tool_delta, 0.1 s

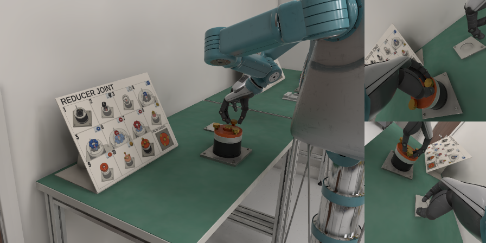R 250 485 1447, 0 100 0, -88 0 -47, 10, tips 16 29 124, 15 65 126, 7 43 74. L 201 467 1254, 1 100 0, 96 -1 -27, 26, tips 15 -26 124, 24 -67 125, 6 -67 125. Base. Camera 589, 1 36 93, 100 -3 0

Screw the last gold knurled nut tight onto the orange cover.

R500500500500500500501t500499500i500501499m500500500 L501499500501500447498t500498500i500502500m500502500
